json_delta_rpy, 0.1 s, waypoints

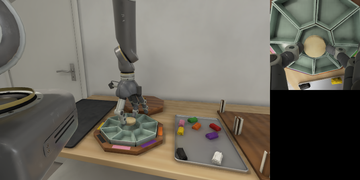R 458 -201 894, 1 0 -100, 82 -57 1, 51, tips 0 -38 176, 30 109 170, 0 36 177, -30 103 172. Base. Camera -155 -222 1193, 96 -1 -27, -2 -100 -2

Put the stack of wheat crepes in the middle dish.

{"arm": {"position": {"x": 0.1, "y": 0.0, "z": -0.1}, "rotation": {"roll": 0.0, "pitch": -0.2, "yaw": -0.3}, "grip": 0.24, "thumb": {"thumb_x": 0.0, "thumb_y": 4.1, "thumb_z": -0.3}, "index": {"index_x": 0.0, "index_y": 3.3, "index_z": -2.2}, "middle": {"middle_x": 0.0, "middle_y": -3.9, "middle_z": -1.1}, "ring": {"ring_x": 0.0, "ring_y": -0.4, "ring_z": 0.2}}, "base": {"forward": 0.6, "left": 0.0, "turn_left": 0.0}}
